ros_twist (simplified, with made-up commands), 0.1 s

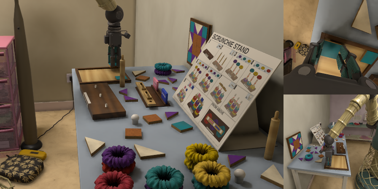R 797 -193 50, 0 0 -100, -63 -77 1, 49. Base. Camera -401 -1176 474, 77 52 -36, 57 -82 3

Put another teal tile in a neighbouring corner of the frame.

twist: {linear: {x: 0.003, y: -0.002, z: -0.005}, angular: {x: 0.00, y: 0.00, z: 0.00}}
gripper: {position: 0.046}
cmd_vel: {linear: {x: 0.000, y: 0.000}, angular: {z: 0.00}}
